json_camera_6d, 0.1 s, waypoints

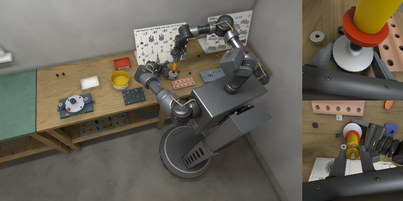R 197 -314 1366, -5 48 88, -84 46 -29, 28. L 187 -227 1525, 79 21 58, 11 88 -47, 79. Base. Camera 1244, 4 -48 -88
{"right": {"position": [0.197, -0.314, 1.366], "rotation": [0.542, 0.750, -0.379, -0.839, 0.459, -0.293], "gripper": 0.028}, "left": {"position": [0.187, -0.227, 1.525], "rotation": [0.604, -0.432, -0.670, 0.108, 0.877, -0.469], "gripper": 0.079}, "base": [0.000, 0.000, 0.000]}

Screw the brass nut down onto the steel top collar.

{"right": {"position": [0.197, -0.314, 1.366], "rotation": [0.542, 0.750, -0.379, -0.839, 0.459, -0.292], "gripper": 0.038}, "left": {"position": [0.187, -0.227, 1.525], "rotation": [0.604, -0.436, -0.667, 0.114, 0.876, -0.469], "gripper": 0.069}, "base": [0.000, 0.000, 0.000]}
